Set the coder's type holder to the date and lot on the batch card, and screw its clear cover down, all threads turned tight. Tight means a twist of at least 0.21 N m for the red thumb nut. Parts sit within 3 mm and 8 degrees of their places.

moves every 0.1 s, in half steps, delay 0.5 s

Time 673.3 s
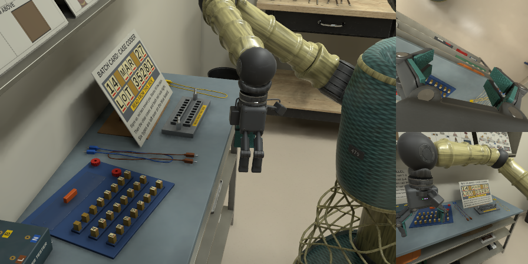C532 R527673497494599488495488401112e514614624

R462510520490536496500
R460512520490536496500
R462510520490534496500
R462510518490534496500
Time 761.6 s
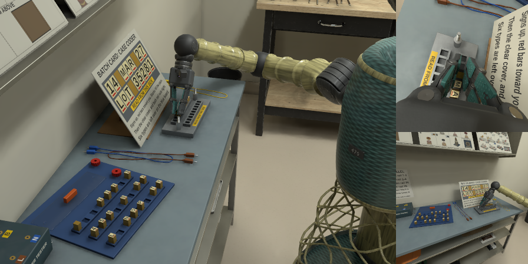C532 R482721643487585448403500525015e568723747

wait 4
R500500500500500500510
R500500500500500500508
hold
hold
R502498498
R500492498
R500482498500500500503
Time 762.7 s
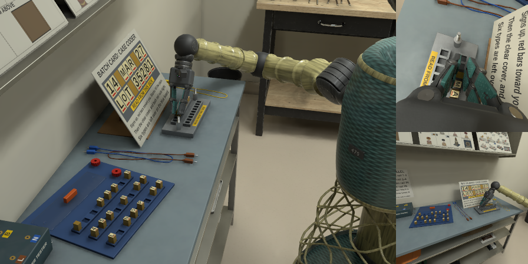C532 R482721643487584448403500525024e569723747

R498462492
R496446484
R490452462
R482468440
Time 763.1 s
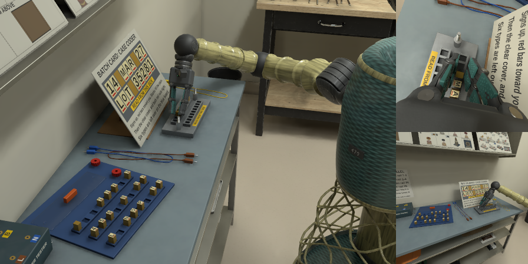C532 R482721643487585448403500525023e568723747

R474484418
R471494402500502502500
R467500394500504502500
R467502394500504500500
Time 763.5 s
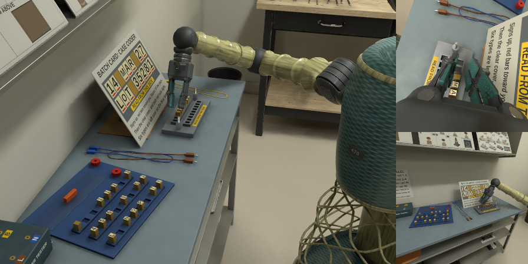C532 R480711639487584448403500525026e562715746

R467502394498504500500
R467500396498506502500
R467500396
R466500396498504502500
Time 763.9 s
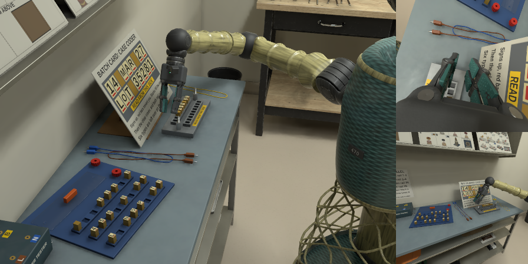C532 R474710619486585449404500526026e549693742

R467502394498506502500
R467502394
R467500394500504502500
R467500394500506502500
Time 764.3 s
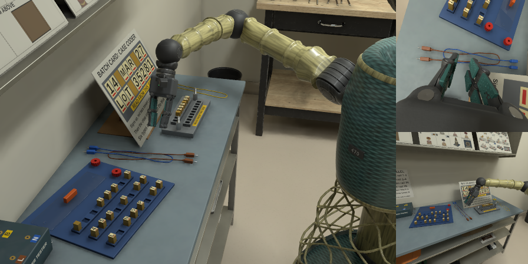C532 R466710596485585450404500529026e535666728

R467502396498506502500
R469502396
R467502396498504502500
R467502396498506502500
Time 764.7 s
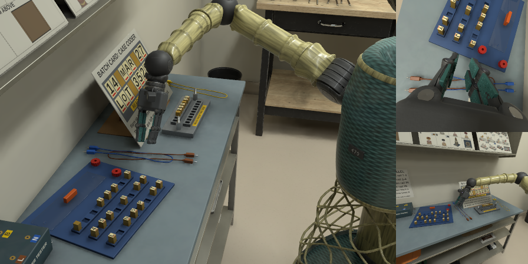C532 R458710573483585451405500532026e522647708

R467500394
R467500396500504502500
R467500396500506502500
R467502396
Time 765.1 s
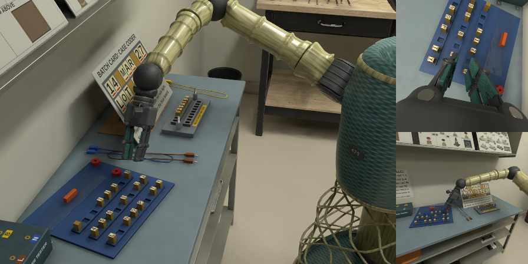C532 R450710550481585451407500536026e512638684

R467502396498504502500
R467504396498504502500
R469508398498504502500
R470512406
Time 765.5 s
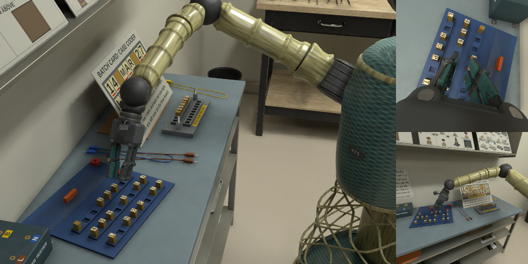C532 R443710527479585452408499539026e505634660

R474522426
R482530446
R488528470
R494520490
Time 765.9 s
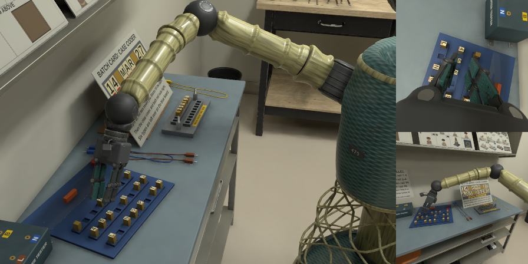C532 R435711505478585452409499541026e501637637

R500512498
hold
R500500500
hold
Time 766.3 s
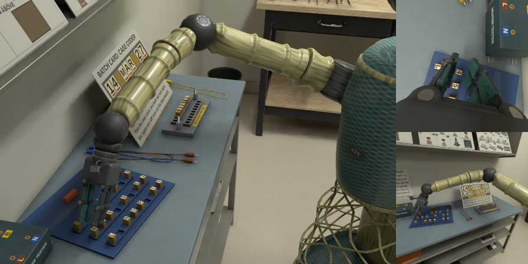C532 R431717492477585452409499542026e499642623

hold
hold
R502508500500500498500
R500516502
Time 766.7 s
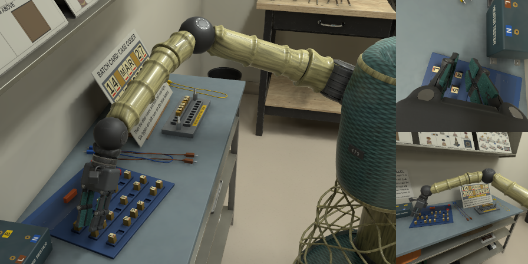C532 R431718492477585452409499542026e499643623

R500522502
R500522502
R502516500
R500510500
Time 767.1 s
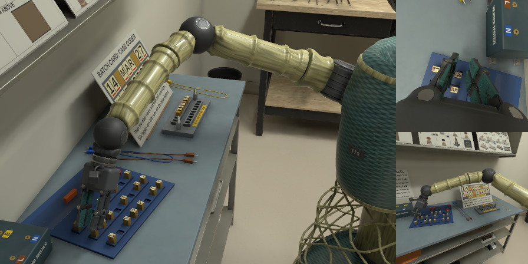C532 R431719492477585452409499542026e499643623

hold
hold
R502498500500502500483
hold
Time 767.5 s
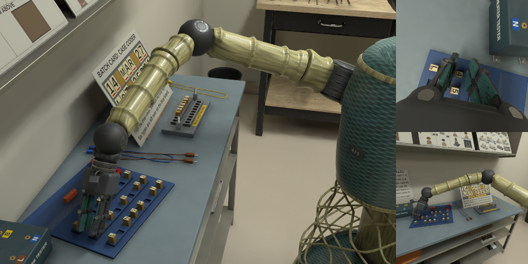C532 R431723493478585452409500542026e498645623

hold
hold
R500498498
R500492498500498500493
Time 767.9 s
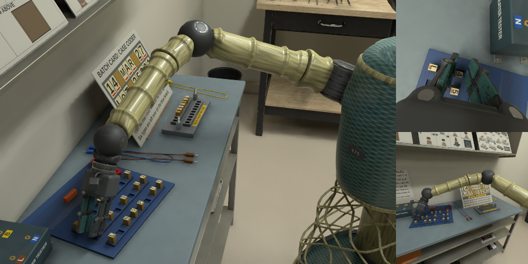C532 R431724493477585452409500542022e498646623

R502482500
R502464504
R504450508
R510446524
R516448544e512462548
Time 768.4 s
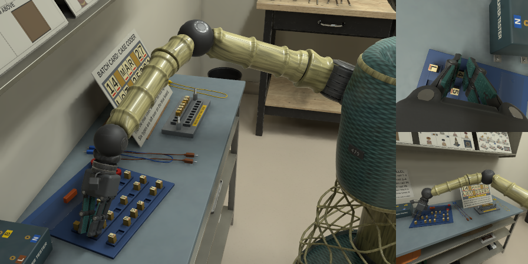C532 R431723492478585452409500542015e498645623

R522462568
R528478584500498500500
R532490592500496498500
R532496598502496498500
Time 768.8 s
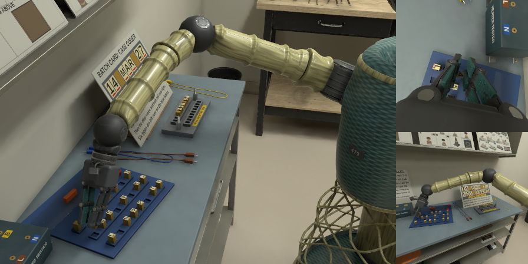C532 R432714495477585452409500542015e499641626

R534498600502496498500
R533496600502496498500
R533496598502494498500
R533496600
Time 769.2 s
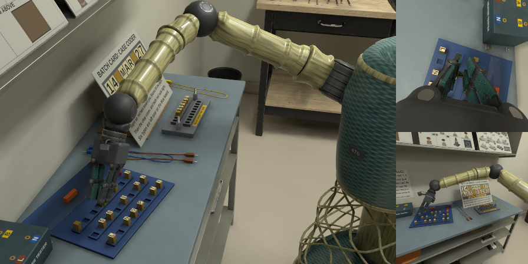C532 R438709512478584451409500541015e502635645

R533496600500496500500
R533496600500494500500
R534496598
R532496598502496498500
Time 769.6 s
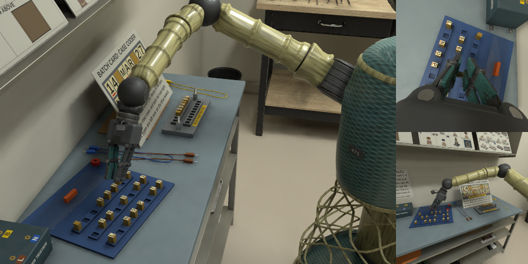C532 R445708534480585451407500538015e507635668

R534496598502496498500
R534498598502494498500
R533496600
R534496600502496498500
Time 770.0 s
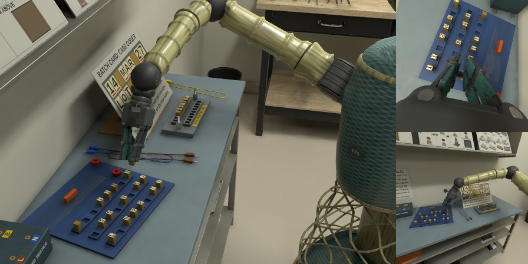C532 R453707556481584450406499535015e514641692

R534496598502496500500
R532496598502496500500
R534496600502496498500
R533496600502494498500
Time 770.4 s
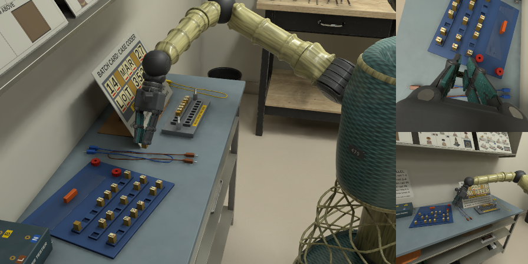C532 R460706578483584449405500532015e525652713

R532496598
R534498598502496498500
R534502598502496498500
R532508596
